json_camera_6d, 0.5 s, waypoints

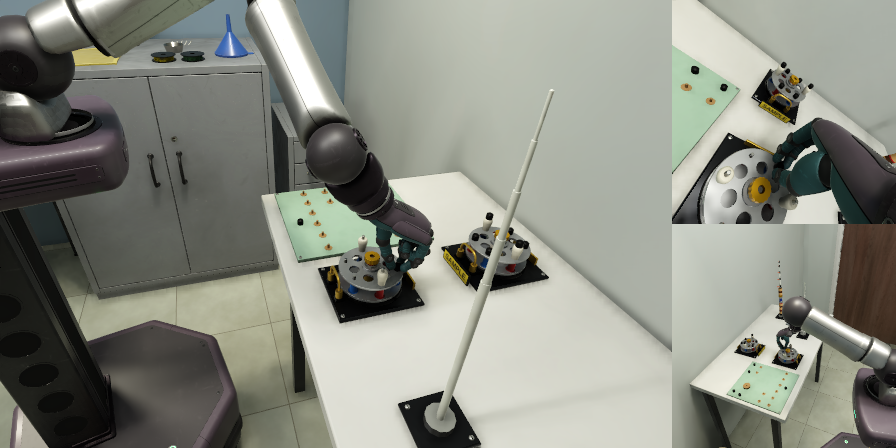R 101 62 662, -4 82 58, 98 -8 18, 5, tips 15 37 125, 24 57 126, 6 57 126, -10 41 60, -22 40 54. Base. Camera 486, 4 -82 -57
{"arm": {"position": [0.101, 0.062, 0.662], "rotation": [-0.199, -0.571, 0.797, 0.979, -0.084, 0.184], "gripper": 0.005, "thumb": [0.015, 0.037, 0.125], "index": [0.024, 0.057, 0.126], "middle": [0.006, 0.057, 0.126], "ring": [-0.010, 0.041, 0.060], "little": [-0.022, 0.040, 0.054]}, "base": [0.000, 0.000, 0.000]}

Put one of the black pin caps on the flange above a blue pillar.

{"arm": {"position": [0.100, 0.064, 0.663], "rotation": [-0.187, -0.572, 0.799, 0.982, -0.079, 0.173], "gripper": 0.000, "thumb": [0.015, 0.042, 0.123], "index": [0.023, 0.053, 0.124], "middle": [0.006, 0.054, 0.124], "ring": [-0.010, 0.042, 0.060], "little": [-0.021, 0.040, 0.054]}, "base": [0.000, 0.000, 0.000]}
